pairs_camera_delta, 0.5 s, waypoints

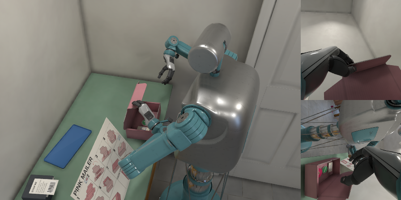R 68 -119 1619, -54 80 26, 36 50 -79, 60, tips 15 9 124, 21 84 125, 4 84 125. L -69 24 1484, -52 -32 79, 41 72 56, 0, tips 18 -43 123, 21 -56 126, 2 -57 128. Base. Camera 2085, 1 -73 -68

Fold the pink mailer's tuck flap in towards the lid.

R: position x=-1 y=+0 z=+0 grip=+1 thumb thumb_x=+0 thumb_y=-1 thumb_z=+0 index index_x=+0 index_y=+0 index_z=+0 middle middle_x=+0 middle_y=+0 middle_z=+0 | L: position x=-4 y=+22 z=+22 rotation rx=+1.9 ry=-7.8 rz=+8.1 thumb thumb_x=+0 thumb_y=-13 thumb_z=-6 index index_x=-1 index_y=+12 index_z=-4 middle middle_x=+2 middle_y=+13 middle_z=-6 | base forward=+0 left=+0 turn_left=+0.0
